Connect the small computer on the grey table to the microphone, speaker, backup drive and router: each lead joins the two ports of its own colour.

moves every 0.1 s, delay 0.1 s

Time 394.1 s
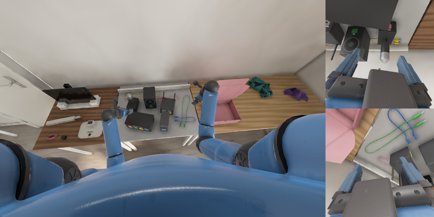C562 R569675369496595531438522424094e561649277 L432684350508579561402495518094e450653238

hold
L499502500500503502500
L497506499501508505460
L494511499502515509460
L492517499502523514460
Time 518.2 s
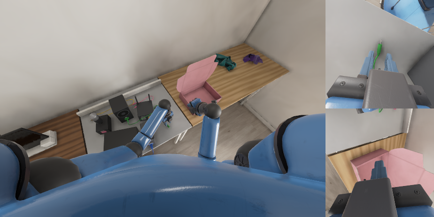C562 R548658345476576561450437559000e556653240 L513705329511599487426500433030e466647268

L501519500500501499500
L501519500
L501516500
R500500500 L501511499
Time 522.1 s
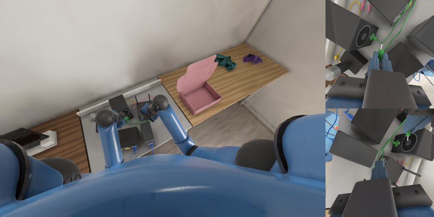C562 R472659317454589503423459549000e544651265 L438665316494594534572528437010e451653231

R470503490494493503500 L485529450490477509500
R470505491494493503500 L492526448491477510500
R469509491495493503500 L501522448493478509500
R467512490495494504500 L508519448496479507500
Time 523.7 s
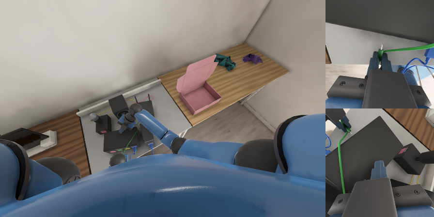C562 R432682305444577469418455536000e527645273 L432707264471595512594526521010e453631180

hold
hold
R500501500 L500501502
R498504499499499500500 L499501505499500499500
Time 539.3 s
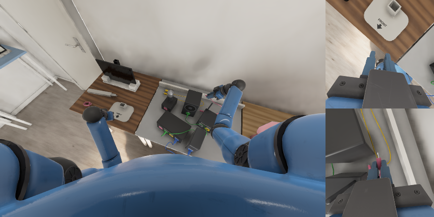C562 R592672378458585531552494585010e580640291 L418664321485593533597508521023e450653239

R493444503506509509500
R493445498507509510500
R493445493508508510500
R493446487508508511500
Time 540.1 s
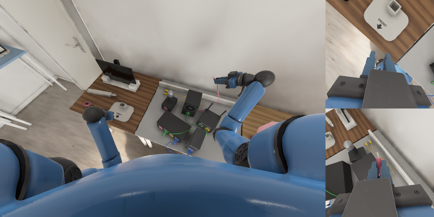C562 R586627371447562558572498569010e583642287 L418664321485593533597508521023e450653239

R483455472504504516500
R478458469501502517500
R473463468497500519500
R466470469492498521500
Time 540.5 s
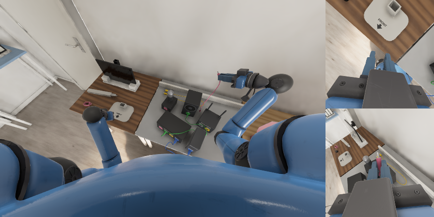C562 R579607358439546565576511564010e584643282 L418664321485593533597508521023e450653239

R459476470488496521500
R452482474485495520500
R448488479482494520500
R446493485481494517500
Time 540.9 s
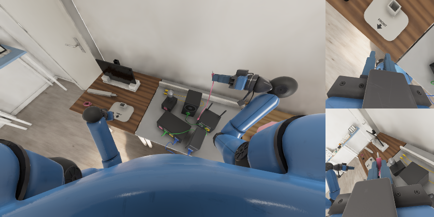C562 R559595344423535553563548561010e579645281 L418664321485593533597508521023e450653239

R446496491481495514500
R447497498482497510500
R449498502484499506500
R452500506486500503500
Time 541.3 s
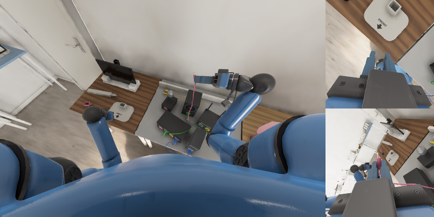C562 R538594340414533540550572549010e573645283 L418664321485593533597508521023e450653239

R455501508488502502500
R458503510489504500500
R460505510491505497500
R462507510492506495500
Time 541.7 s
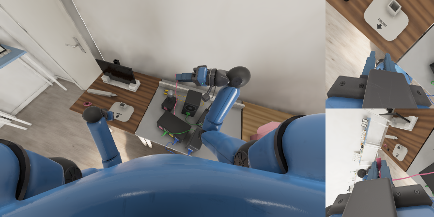C562 R518594343415538536550581532010e563644289 L418664321485593533597508521023e450653239

R464509510493508495500
R467511510495510494500
R470513509497511493500
R473515509498511492500
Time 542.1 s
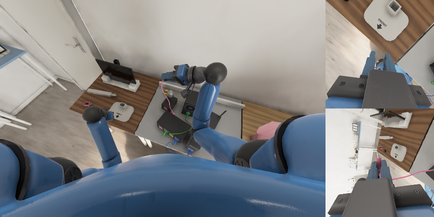C562 R502598347423549541559579518010e551643291 L418664321485593533597508521023e450653239

R476516511499511492500
R480516514499511493500
R483516517499511494500
R485516519499510495500
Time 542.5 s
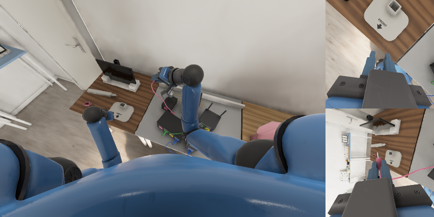C562 R490606353439559552571571503010e540643289 L418664321485593533597508521023e450653239

R488518518498509495500
R493525509496508494500
R498533498494507493500
R502542486493506492500
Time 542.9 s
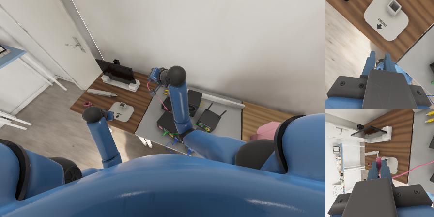C562 R486615359450565557576565492010e536643287 L418664321485593533597508521023e450653238

R504548478491505491500
R504550474490506491500
R503551474490506490500
R504551475490506489500
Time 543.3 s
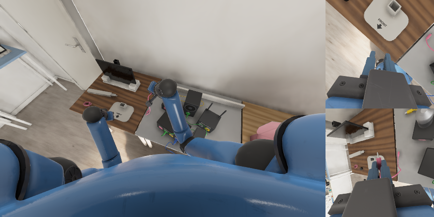C562 R487638349467580551583550475010e540649273 L418664321485593533597508521023e450653239

R505551476489506488500
R505551476488506488500
R503550475488506488500
R497548474490505488500
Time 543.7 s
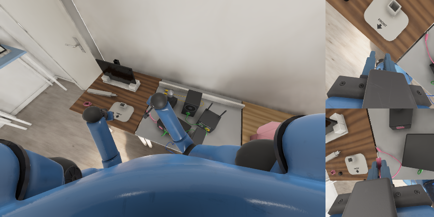C562 R489659340485590540587532462010e542651267 L418664321485593533597508521023e450653239

R491546474491505489500
R486543472493504490500
R485541471495503491500
R492541469497504492500
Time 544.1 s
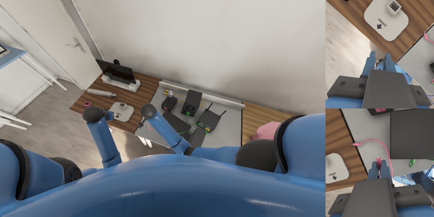C562 R486680328504596528587510452010e541651263 L418664321485593533597508521023e450653239

R500538471499504494500
R502523482499502497500
hold
R500500500500500500500
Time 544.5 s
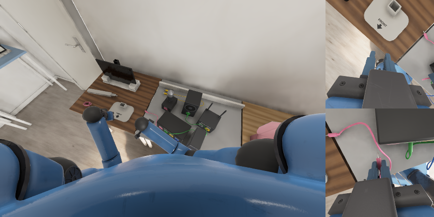C562 R484695317515596525585500448010e542652259 L418664321485593533597508521023e450653239

hold
hold
R509515489501503498500
R518529480503507497500
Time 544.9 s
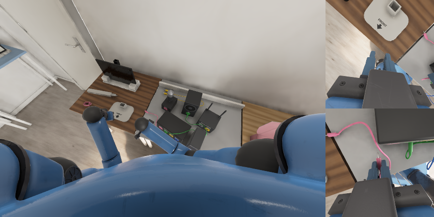C562 R484695316515596525585500448010e542652259 L418664321485593533597508521023e450653239

R519526483503506498500
R513516490502504499500
R506508495
R501502499
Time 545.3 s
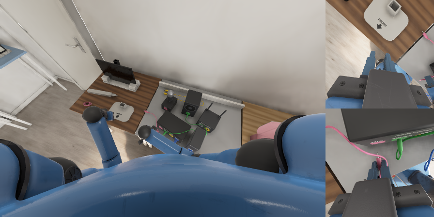C561 R491705310520594527581500441010e548653255 L418664321485593533597508521023e450654239

hold
hold
hold
hold
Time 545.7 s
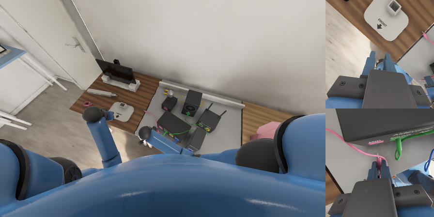C562 R492706310521594527580499441010e549653254 L418664321485593533597508521023e450653239

hold
R501500499
hold
hold
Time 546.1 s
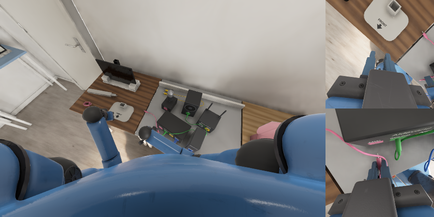C562 R492706309521594527580500441010e549653254 L418664321485593533597508521023e450653239

R500499500
hold
R501500501
R502500503
R504500506
R507500509
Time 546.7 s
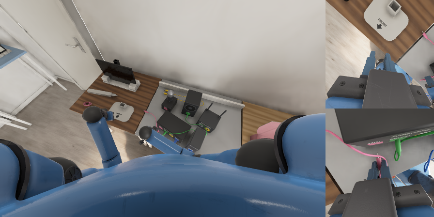C562 R492706310521594527581499441010e549653254 L418664321485593533597508521023e450653239

R508500510501501500500
R507500509
R505499507
R503499504
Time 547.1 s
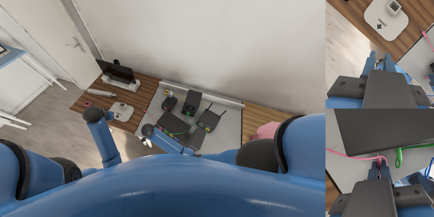C562 R495706314521594528580500440010e550653254 L418664321485593533597508521023e450653239

R502499503
hold
hold
hold
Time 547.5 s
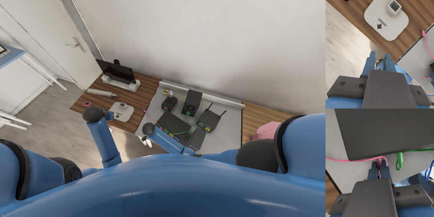C561 R496706315521594527580500440010e550653255 L418664321485593533597508521023e450653239

R502499502
R504499504
R506499508
R508499510
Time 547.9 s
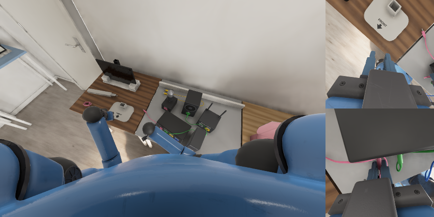C562 R496706316520594527580500440010e550653254 L418664321485593533597508521023e450653239

R509500511501500499500
R508500509
hold
hold
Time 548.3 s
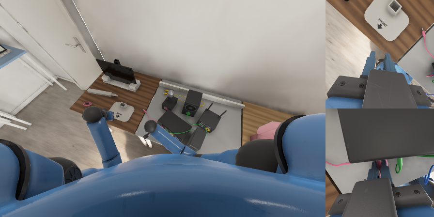C561 R498706319520594527580500440010e550653255 L418664321485593533598508521023e451653239

R503499499
R501499497
R500499496
hold
